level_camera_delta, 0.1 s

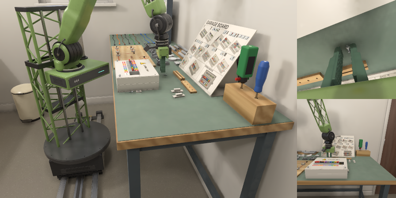R 75 355 1032, 6 100 1, -9 -1 100, 18. Base. Camera 377, 0 45 90, 100 0 0

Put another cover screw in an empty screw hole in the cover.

R500510501499500500500 B500500500
